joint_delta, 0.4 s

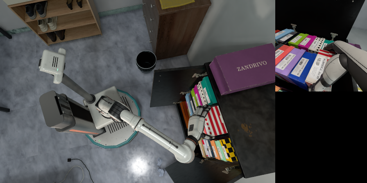R joints 58 26 65 -81 -101 50, 624 -436 953, 86 -22 -47, 25 97 0, 136, tips 23 -18 172, 30 153 173, 6 152 174, -17 158 167, -39 147 145. Torso joints 176. Base. Camera 232 -370 1987, 8 28 -96, 91 -42 -5

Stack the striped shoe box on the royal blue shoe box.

R500498518500509479498t494523503i499475506m499493501r502491503l501500500
